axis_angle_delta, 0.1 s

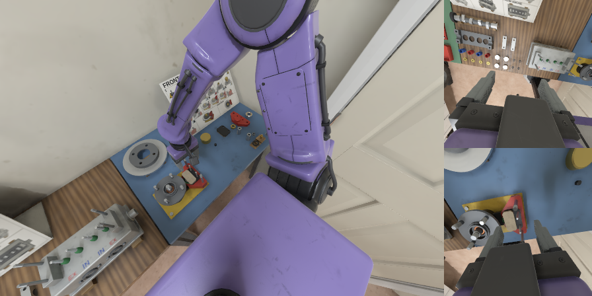R 394 -161 138, 0 1 -100, -1 -100 -1, 67. L 420 429 379, 0 0 -100, 0 -100 0, 94. Base. Head -46 56. Camera 100 -51 659, 39 -40 -83, -72 -70 0

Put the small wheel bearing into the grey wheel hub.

right position: 0.8 -7.1 -1.0; rotation: -0.99 0.13 0.00 0.5
left position: 0.0 0.0 0.0; rotation: 0.91 -0.41 0.09 0.1
base: 0.0 0.0 0.0
head: 0.1 0.0
